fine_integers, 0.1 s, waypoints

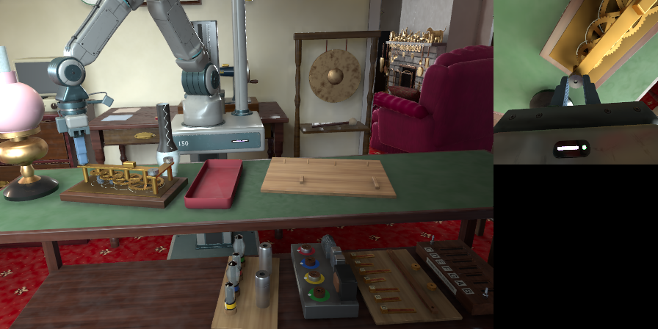R 461 -300 96, 0 0 -100, 89 46 0, 23. Base. Camera 1424 98 398, -94 4 -33, 5 100 -3
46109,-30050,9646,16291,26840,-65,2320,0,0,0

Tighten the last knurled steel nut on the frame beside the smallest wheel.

46132,-30040,9677,25163,18805,-77,18,-1,-1,3
